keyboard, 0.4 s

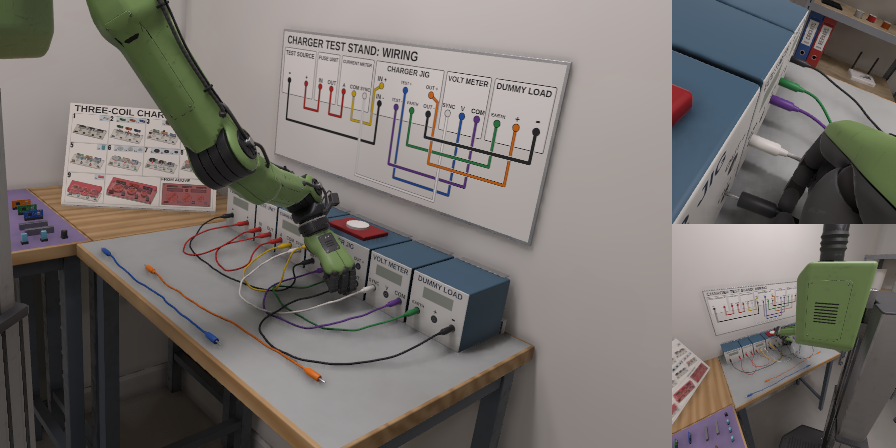R 63 513 1124, 13 97 19, 60 7 -79, 0, tips 18 35 106, 19 51 108, 6 45 65, -11 43 57. Base. Camera 536, 3 31 95, 99 -11 0

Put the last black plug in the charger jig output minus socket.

> d2 w2
